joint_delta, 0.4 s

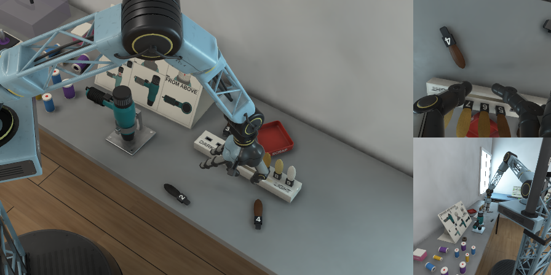R joints 21 56 18 103 -34 21 -117, 726 -73 91, 8 4 -100, -74 68 -4, 35, tips 0 -31 176, 30 125 157, 0 28 178, -30 120 161. Torso joints 654. Base. Camera 343 -1031 1456, 17 63 -76, 97 -25 1

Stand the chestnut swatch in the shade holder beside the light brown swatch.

R588562549407452619272500t500500500m500500500r500505496 B500500500
